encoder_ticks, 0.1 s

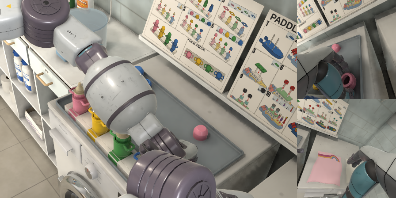R joints 104 65 -72 103 -113 72 -142, 769 -378 304, 1 0 -100, 100 0 1, 119, tips 21 -14 152, 30 130 154, 6 130 154. L joints 108 7 -111 70 -120 86 -59, 844 -42 29, 1 0 -100, -65 -76 -1, 46, tips 22 -25 153, 34 -91 154, 9 -91 154. Torso joints 492. Camera 531 -653 912, 23 71 -66, 96 -26 6
3234,2789,1233,3217,764,2870,435,119,21,-14,152,30,130,154,6,130,154,3278,2126,782,2847,682,3021,1379,46,22,-25,153,34,-91,154,9,-91,154,492

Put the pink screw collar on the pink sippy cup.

3234,2789,1233,3217,764,2870,434,119,21,-14,152,30,130,154,6,130,155,3279,2125,783,2847,684,3025,1383,28,23,-41,150,33,-84,153,9,-84,152,492
